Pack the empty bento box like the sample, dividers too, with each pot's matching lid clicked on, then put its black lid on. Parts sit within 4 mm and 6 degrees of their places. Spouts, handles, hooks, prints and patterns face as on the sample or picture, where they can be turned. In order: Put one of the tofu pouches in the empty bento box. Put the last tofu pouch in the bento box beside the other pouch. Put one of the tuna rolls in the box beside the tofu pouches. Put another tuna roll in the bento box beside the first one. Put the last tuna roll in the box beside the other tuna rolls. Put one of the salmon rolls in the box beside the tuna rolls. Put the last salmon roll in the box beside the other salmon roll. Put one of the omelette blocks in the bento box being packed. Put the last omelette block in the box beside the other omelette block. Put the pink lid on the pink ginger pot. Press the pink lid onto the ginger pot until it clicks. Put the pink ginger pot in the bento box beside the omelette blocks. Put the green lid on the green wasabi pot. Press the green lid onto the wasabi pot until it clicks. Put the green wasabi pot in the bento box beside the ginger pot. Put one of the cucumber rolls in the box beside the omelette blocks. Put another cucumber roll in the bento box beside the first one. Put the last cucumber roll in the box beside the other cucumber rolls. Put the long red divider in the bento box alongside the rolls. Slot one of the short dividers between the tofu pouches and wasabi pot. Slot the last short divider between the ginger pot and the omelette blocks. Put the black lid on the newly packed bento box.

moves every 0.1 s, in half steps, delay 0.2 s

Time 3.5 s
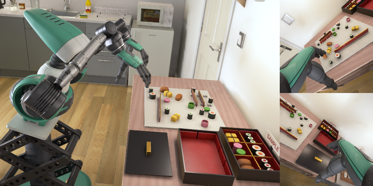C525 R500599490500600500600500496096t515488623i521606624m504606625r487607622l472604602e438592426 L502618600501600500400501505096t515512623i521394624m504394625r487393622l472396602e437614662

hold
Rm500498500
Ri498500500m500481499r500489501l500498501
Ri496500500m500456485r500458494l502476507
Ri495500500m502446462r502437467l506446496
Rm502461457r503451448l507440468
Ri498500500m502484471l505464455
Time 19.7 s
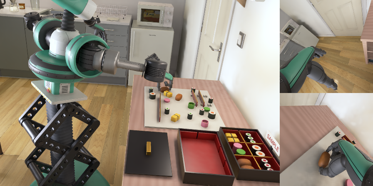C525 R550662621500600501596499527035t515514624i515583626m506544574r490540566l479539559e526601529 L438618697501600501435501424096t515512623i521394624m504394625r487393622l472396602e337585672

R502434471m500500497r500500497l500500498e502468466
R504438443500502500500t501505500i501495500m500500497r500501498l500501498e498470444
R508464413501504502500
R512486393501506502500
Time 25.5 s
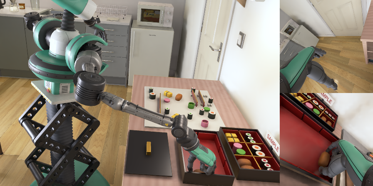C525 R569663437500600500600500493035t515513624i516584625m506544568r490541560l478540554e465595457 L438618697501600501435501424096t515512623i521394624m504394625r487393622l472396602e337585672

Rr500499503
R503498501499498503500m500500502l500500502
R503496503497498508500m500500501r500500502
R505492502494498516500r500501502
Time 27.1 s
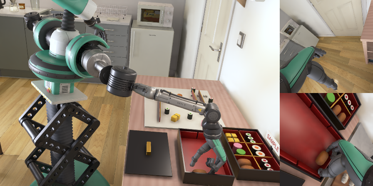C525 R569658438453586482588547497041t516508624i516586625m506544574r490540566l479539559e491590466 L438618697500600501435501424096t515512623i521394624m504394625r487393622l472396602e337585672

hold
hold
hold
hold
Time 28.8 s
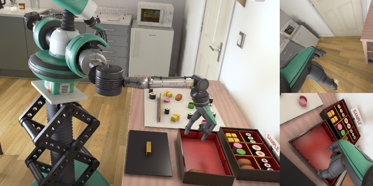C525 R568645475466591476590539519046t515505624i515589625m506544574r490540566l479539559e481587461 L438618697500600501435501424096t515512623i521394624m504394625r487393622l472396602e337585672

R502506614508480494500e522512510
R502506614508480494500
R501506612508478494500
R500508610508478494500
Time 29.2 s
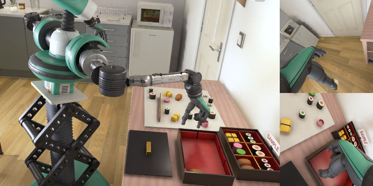C525 R568647498474594476588533535046t515505624i515589625m506544574r490540566l479539559e485589463 L438618697500600501435501424096t515512623i521394624m504394625r487393622l472396602e337585672

R501506612508480494500
R501506612509480496500
R501508612509478496500
R501508612509478496500
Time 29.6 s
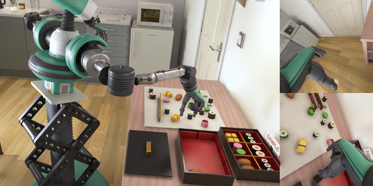C525 R568648522482596478582527550046t515505624i515589625m506544574r490540566l479539559e492589467 L438618697501600501435501424096t515512623i521394624m504394625r487393622l472396602e337585672

R501506612509478496500
R500506610509478496500
R501506612509478496500
R501506612509480496500
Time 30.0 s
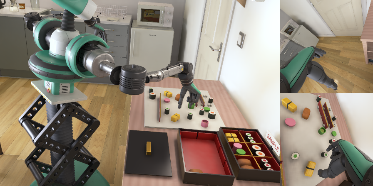C525 R569649546488597481574522564046t515505624i515589625m506544574r490540566l479539559e503591475 L438618697500600501435501424096t515512623i521394624m504394625r487393622l472396602e337585672

R501506612512478497500
R500508610512478497500e545502563
R502508609510478498500e543502568
R504504604510480498500
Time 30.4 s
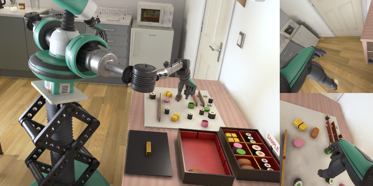C525 R569651570493599486563516576046t515505624i515589625m506544574r490540566l479539559e513593487 L438618697501600501435501424096t515512623i521394624m504394625r487393622l472396602e337585672

R499506593508482498500
R501502570508486498500
R501502546506492499500
R500502520
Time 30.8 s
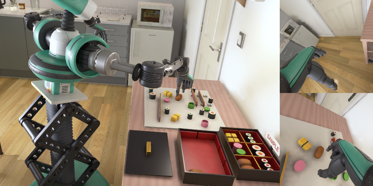C525 R569652592496600491551510585046t515505624i515589625m506544574r490540566l479539559e521594501 L438618697500600501435501424096t515512623i521394624m504394625r487393622l472396602e337585672

R498500505502498499500
hold
R502498499500500500500
R502500499
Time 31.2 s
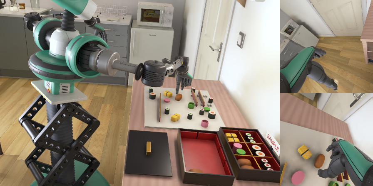C525 R569653598496600494548507588046t515505624i515589625m506544574r490540566l479539559e522595505 L438618697501600501435501424096t515512623i521394624m504394625r487393622l472396602e337585672

hold
hold
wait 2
R499500498
hold
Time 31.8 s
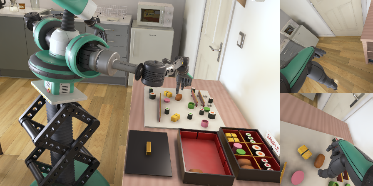C525 R569653598496600494548507588046t515505624i515589625m506544574r490540566l479539559e522595505 L438618697501600501435501424096t515512623i521394624m504394625r487393622l472396602e337585672

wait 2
R500510500
R500522500
R500536500
R500542500
R498536501
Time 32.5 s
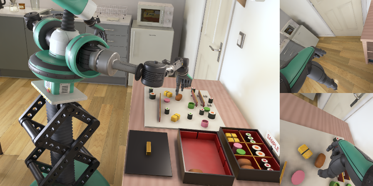C525 R569655598496600494548507588046t515505624i515589625m506544574r490540566l479539559e522596505 L438618697501600501435501424096t515512623i521394624m504394625r487393622l472396602e337585672

R500524500
R500510500
hold
hold
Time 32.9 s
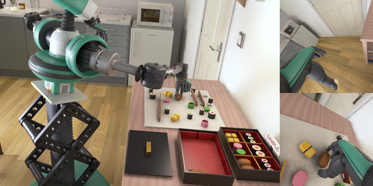C525 R569662598496600493548508588046t515505624i515589625m506544574r490540566l479539559e522598506 L438618697501600501435501424096t515512623i521394624m504394625r487393622l472396602e337585672

R500500500
Rt500503500i500498500
Rt500505500i500495500
hold
Rt500504500i500495500
Rt500504500i500495500
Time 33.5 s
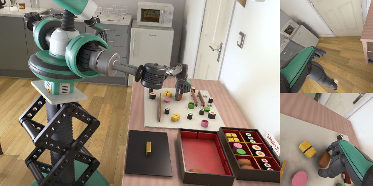C525 R570663598496600494548507588042t515508624i515586625m506544574r490540566l479539559e522599506 L438618697501600501435501424096t515512623i521394624m504394625r487393622l472396602e337585672

Rt500504500i501495500
Rt500499500i501499500
Rt500504500i500495500m500500499r500500498l500500499
R500496500m500500497r500500497l500500497
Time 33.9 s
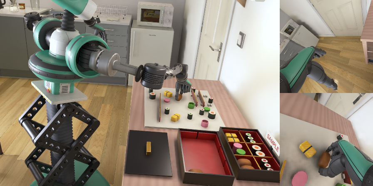C525 R570663598496600494548507588036t515511624i515581626m506544574r490540566l479539559e522599506 L438618697501600501435501424096t515512623i521394624m504394625r487393622l472396602e337585672

R499482498t501506500r500500497
R499466494i501495500m500500497r500500497l501500498
R500454471500506500500t501506500m500500497r500500497l501501498
R500452443500512500500i501494499m500500497
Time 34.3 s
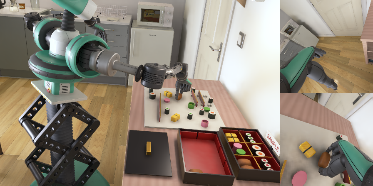C525 R569661598496600494548507588035t515512625i515580626m506544571r490540563l478539557e522598506 L438618697500600501435501424096t515512623i521394624m504394625r487393622l472396602e337585672

R499466412500518500500
R498482395500522500500t500505499r500501498l500500499
R498492386498524501500
R498494386498524501500
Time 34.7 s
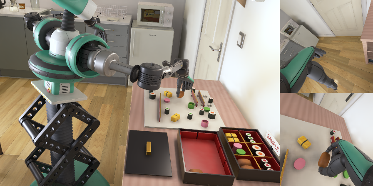C525 R569653584496600494556507582034t516513625i515579625m506544568r490540561l479540555e518595496 L438618697501600501435501424096t515512623i521394624m504394625r487393622l472396602e337585672

R499494388500524500500
R499494388500524500500
R499492388499524503500
R499494388499524503500
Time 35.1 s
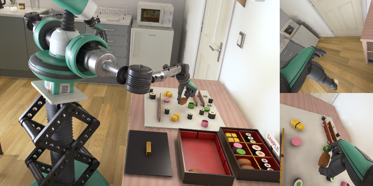C525 R569652561495600495570507571033t516513624i515579625m506544568r490541560l479540554e507592479 L438618697501600501435501424096t515512623i521394624m504394625r487393622l472396602e337585672

R499494388500524500500e436494452
R498494386500524500500
R499492388500524500500
R498494386498524501500
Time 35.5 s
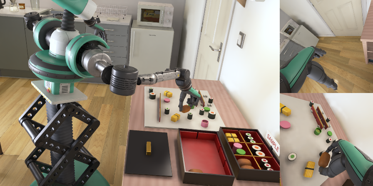C525 R569650537494600496581507558033t516513624i515578625m506544568r490541560l479540554e494589468 L438618697501600501435501424096t515512623i521394624m504394625r487393622l472396602e337585672

R501492387498524501500
R499494388498524501500t500506500i500495500
R499494388500524500500
R498494386500524500500e454500486
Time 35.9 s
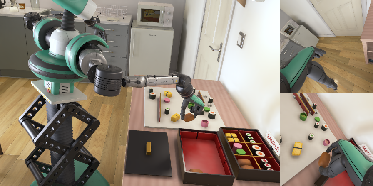C525 R569649513493600497590507543033t516514624i515578625m506544568r490541560l479540554e481587461 L438618697501600501435501424096t515512623i521394624m504394625r487393622l472396602e337585672

R498494386498522501500e457502489
R499492388498522501500e465502492
R501492387500524500500
R499492388500524500500
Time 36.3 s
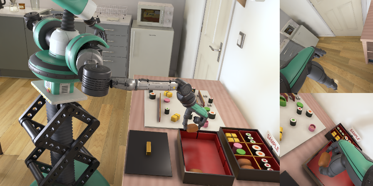C525 R569648489493600499596508527032t516515624i515579625m506544568r490541560l479540554e471587458 L438618697501600501435501424096t515512623i521394624m504394625r487393622l472396602e337585672

R498494386500524500500
R500494390500524500500
R500496394498524501500
R498500406498520501500
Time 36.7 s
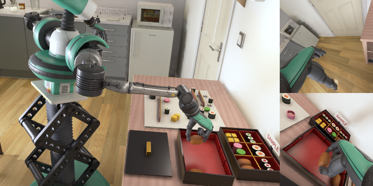C525 R569647466492600501599508509032t516515624i515578625m506544568r490541560l479540554e466587457 L438618697501600501435501424096t515512623i521394624m504394625r487393622l472396602e337585672

R498508435500514500500
R499514461499508498500
R501510484497504499500
R500504496
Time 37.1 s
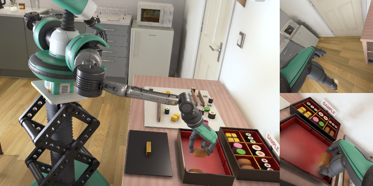C525 R569648449492600502600508497031t515515624i515578625m506544568r490541560l479540554e466587457 L438618697501600501435501424096t515512623i521394624m504394625r487393622l472396602e337585672

hold
hold
hold
hold
R500516500500502500500
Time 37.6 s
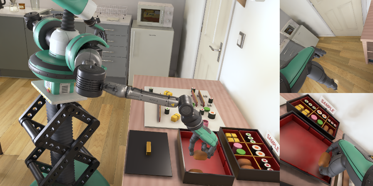C525 R569649447492600501600508495031t515515624i515578625m506544568r490541560l479540554e466587457 L438618697501600501435501424096t515512623i521394624m504394625r487393622l472396602e337585672

R500536500498504501500e504512500
R501554502
R501560502
R500548500
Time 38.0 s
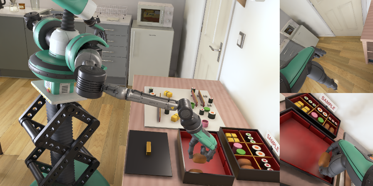C525 R569654447492600500599508494031t515515624i515578625m506544568r490541560l479540554e466588457 L438618697501600501435501424096t515512623i521394624m504394625r487393622l472396602e337585672

R500530500
R500512500
R500504500
hold
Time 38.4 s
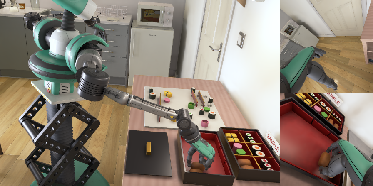C525 R569663447492600500599508494031t515515624i515578625m506544568r490541560l479540554e468590457 L438618697501600501435501424096t515512623i521394624m504394625r487393622l472396602e337585672

hold
Rt501503500i500496500
Rt500501500i500499500
Rt500499500i500501500
Rt500499500i500501500
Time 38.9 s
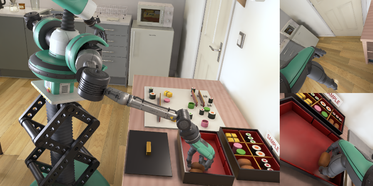C525 R569663447492600500599508494032t516514624i515578625m506544568r490541560l479540554e468591457 L438618697501600501435501424096t515512623i521394624m504394625r487393622l472396602e337585672

Rt500498500i500502500
Rt500498500i500503500
Rt500495500i500505500m500500501r500500501l500500501
Rm500500504r500499503l500499502
Rm500500505r500498503l501498503
Rt500499500m500500504r500499503l501499503
